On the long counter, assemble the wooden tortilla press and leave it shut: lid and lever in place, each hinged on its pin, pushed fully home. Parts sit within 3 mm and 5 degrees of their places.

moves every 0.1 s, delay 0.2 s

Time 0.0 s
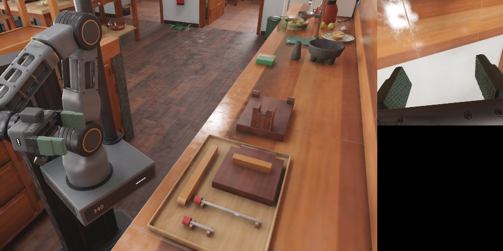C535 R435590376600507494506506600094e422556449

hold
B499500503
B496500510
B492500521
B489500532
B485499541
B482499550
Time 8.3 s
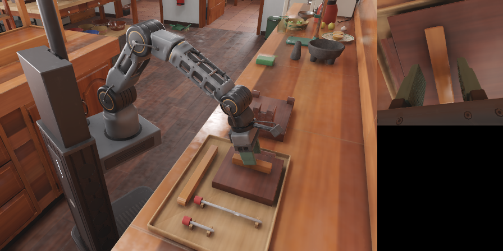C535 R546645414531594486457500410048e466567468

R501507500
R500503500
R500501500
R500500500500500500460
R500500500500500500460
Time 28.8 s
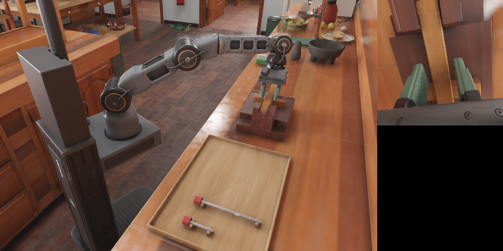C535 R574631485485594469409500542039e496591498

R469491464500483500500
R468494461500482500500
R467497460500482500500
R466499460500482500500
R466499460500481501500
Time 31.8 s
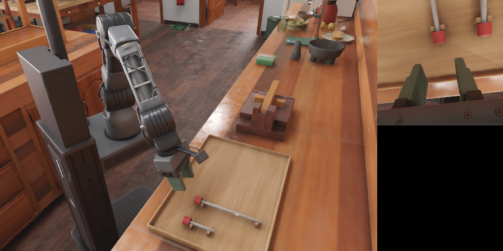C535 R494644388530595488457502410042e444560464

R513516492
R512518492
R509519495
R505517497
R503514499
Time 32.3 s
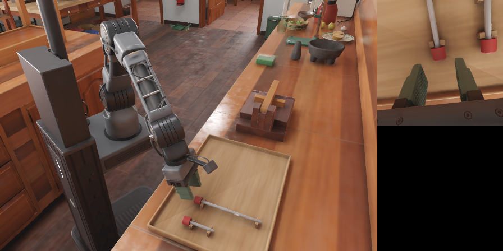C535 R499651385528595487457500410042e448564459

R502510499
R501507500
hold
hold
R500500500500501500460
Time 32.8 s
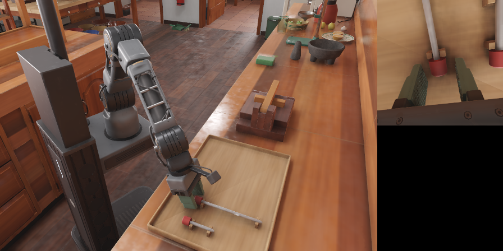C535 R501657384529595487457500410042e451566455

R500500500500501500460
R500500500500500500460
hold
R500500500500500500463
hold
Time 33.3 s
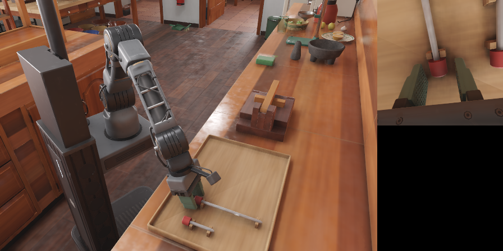C535 R501658384529595487457500410037e451567455

hold
hold
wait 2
R500494500
R500488501
R501481506
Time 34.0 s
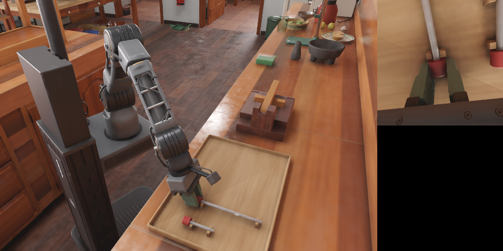C535 R501658384529595487456500410021e451567455

R502478515
R505478530
R507482543
R508485551
R508486553
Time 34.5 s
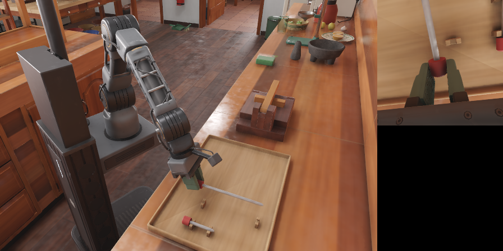C535 R502648393528595486456500410021e448562463

R508487555
R508487555
R508487555
R509486555
R509486555
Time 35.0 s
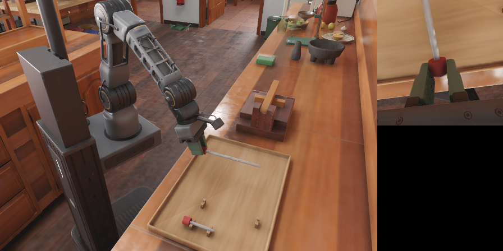C535 R506640422528595486456500410021e440554482

R509487555
R509487555
R509486555
R508486555
R509487554
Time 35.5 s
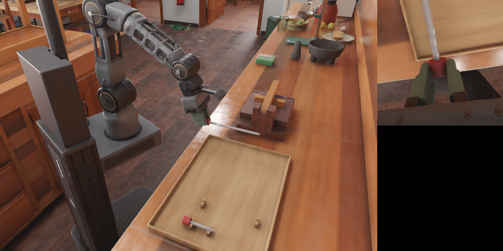C535 R511633451528595485456499410021e429552495

R508490554
R508493555
R507496555
R507499555
R506502555
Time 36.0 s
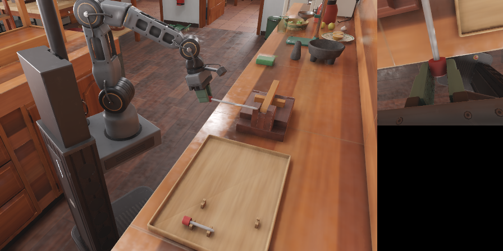C535 R515627480528595485456499410021e420553496

R506505554
R506510553
R506516552
R506521552
R506523552
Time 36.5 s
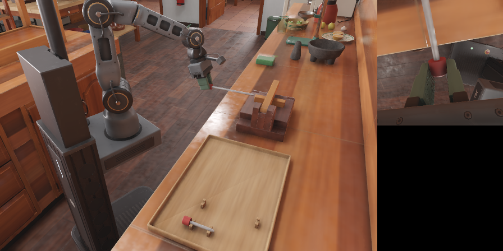C535 R517630508528595485456499410021e425552494

R505524552
R505524551
R506524549
R507522546
R509518535
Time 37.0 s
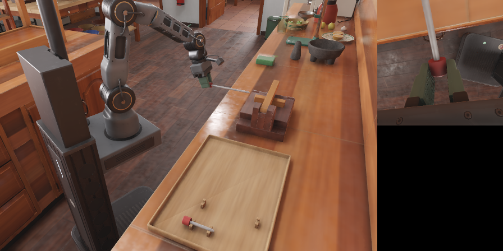C535 R520642535528595484456499410021e441553502

R509513523
R508508511
R506504505
hold
R501500500
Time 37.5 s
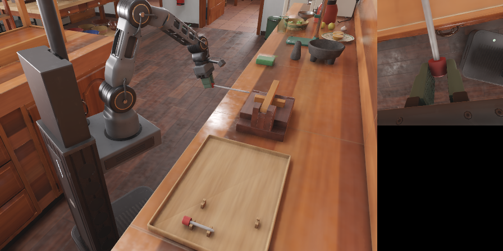C535 R524650549528595485456499410021e451558512

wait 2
R502500500
R503500500
R505499498
R507499497
R510500495
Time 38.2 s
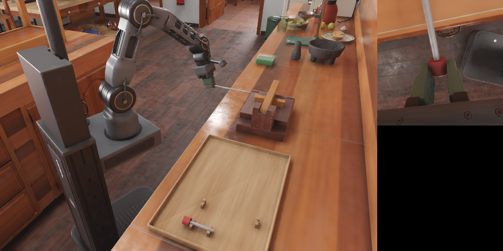C535 R525650549528595485456499410021e452558513

R512500494
R516499493
R519500491
R522500490
R523500489
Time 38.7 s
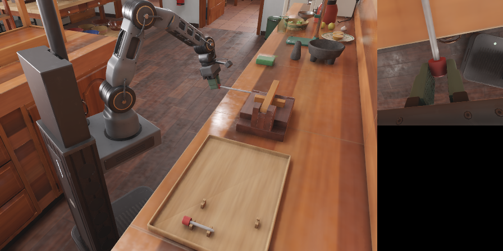C535 R532650546528595485456499410021e455559513

R523500489
R523500489
R523499489
R523499489
R523500489
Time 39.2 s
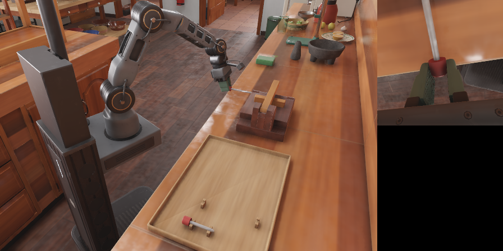C535 R544650540528595485456499410021e462562513

R523500489
R523500489
R523499489
R522499490
R520500491
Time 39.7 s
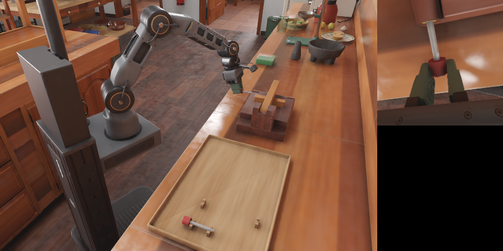C535 R556650534528595485456499410021e469566512

R515500493
R511500495
R507499497
R504500498
R502500500500499499500
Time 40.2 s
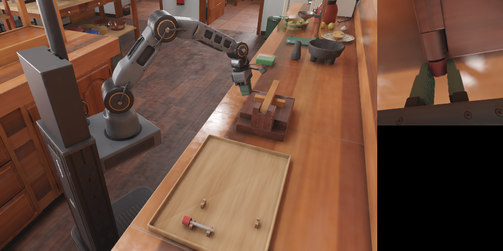C535 R564650530528595485456499410021e475570512

hold
hold
R501500500
R500500501500500500517
hold
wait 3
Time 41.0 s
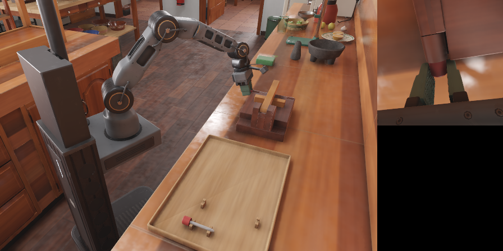C535 R565650530528595485456499410021e476570512

hold
hold
hold
R495497502
R489494503500500500504
R482489499
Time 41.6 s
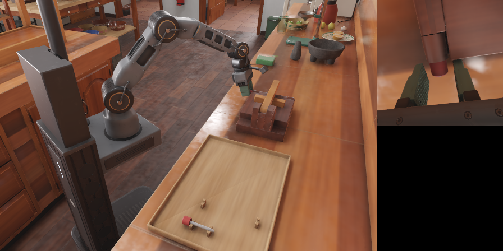C535 R565650530528595485456499410038e476570512

R477486491
R475485476
R475486462
R476489453
R476492450
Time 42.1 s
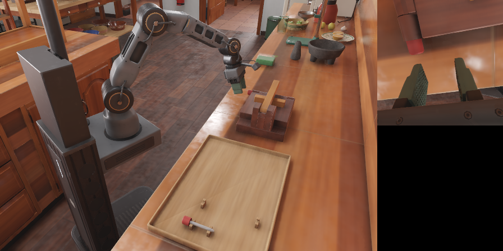C535 R555645526529595485456499410042e466563508

R476496448
R476499448
R477501448
R477502449
R476502448499500500500
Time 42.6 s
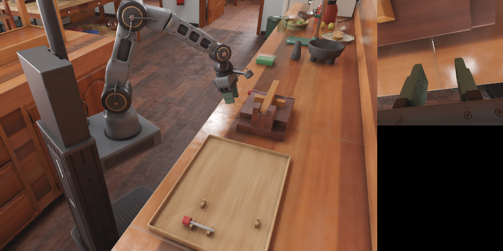C535 R541641496528595486456500410042e452556498

R476501448
R477501448
R477501448500500500500
R477501448
R477501448
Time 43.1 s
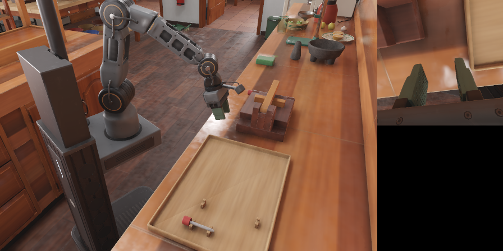C535 R529642469529595486457500410042e442553492

R477501448
R477500448499500500500
R477500448
R477501447
R477502447
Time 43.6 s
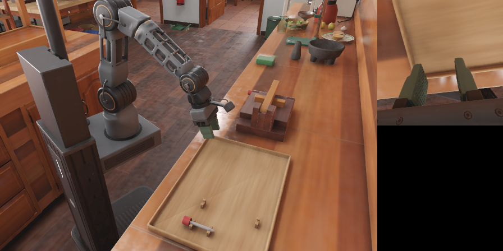C535 R516642441529595487457501410042e439553489

R477501447
R477501448
R478501447
R478501447
R477501447
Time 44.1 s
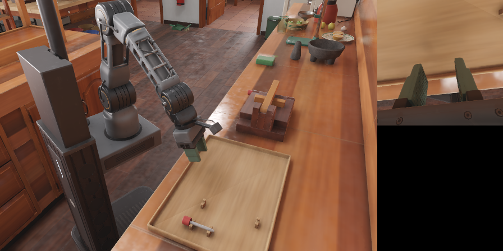C535 R504643413530595487457501410042e441555480

R477501447
R477501448
R478501449
R479501453
R484501463
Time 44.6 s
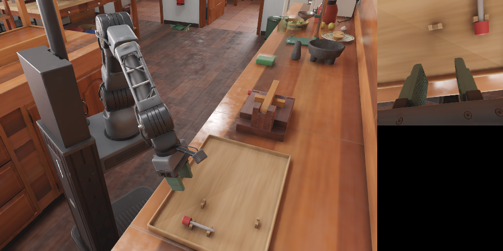C535 R491643385530595487457501410042e444560464

R489500476
R495499489
R499500497
R501500500
hold
